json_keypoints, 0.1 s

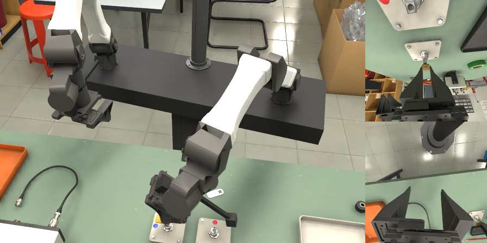R 348 -186 108, -4 5 -100, 6 100 4, 75. L 564 97 54, 8 -62 -78, 99 14 0, 18. Camera 970 266 792, -68 -22 -70, -30 95 0
{"right": {"points": [352.5, -191.6, 227.9, 344.7, -233.5, 106.1, 350.4, -138.8, 110.2]}, "left": {"points": [553.4, 171.2, 148.3, 582.4, 99.9, 54.3, 544.8, 94.5, 54.5]}}

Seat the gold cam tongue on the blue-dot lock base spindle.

{"right": {"points": [352.4, -191.6, 228.0, 344.7, -233.4, 106.1, 350.4, -138.7, 110.3]}, "left": {"points": [551.9, 171.2, 146.5, 576.4, 99.4, 52.5, 548.8, 95.3, 52.6]}}
